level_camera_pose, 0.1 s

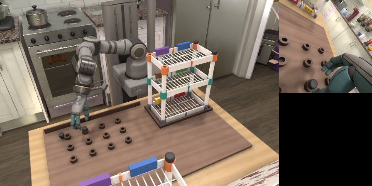R -241 596 659, 0 100 0, -37 0 -93, 42, tips 12 12 104, 20 66 105, 6 66 105. Base. Camera 663, -2 57 82, 100 3 0
R440649415500600500463500407042t500500500i500500500m500500500 B500500500

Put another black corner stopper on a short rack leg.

R440652415500600500463500407031t500506500i500495500m500496500
